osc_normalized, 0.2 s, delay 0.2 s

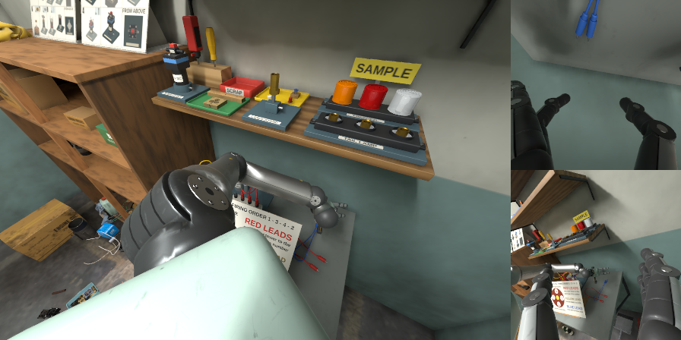R 408 -223 575, 51 86 -7, 80 -50 -34, 126, tips 0 -75 145, 23 74 147, 0 74 147, -23 74 147. L 590 368 130, 56 49 -66, -67 74 -2, 75, tips 0 46 144, 23 -101 131, 0 -47 147, -23 -101 131. Base. Head 61 43. Camera 94 72 810, 35 64 -68, 88 -48 0

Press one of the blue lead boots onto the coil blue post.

[0.000, 0.000, 0.000, 0.000, 0.000, 0.000, -1.00, 0.000, 0.000, 0.000, 0.000, 0.000, 0.000, 0.000, 0.000, 0.000, 0.000, 0.000, 0.000, 0.029, -0.086, -0.157, -0.104, 0.062, -0.219, 0.04, 0.000, -0.013, -0.016, 0.000, 0.000, 0.000, 0.000, 0.018, -0.028, 0.000, 0.000, 0.000, 0.000, 0.000, 0.000, 0.000, 0.000]
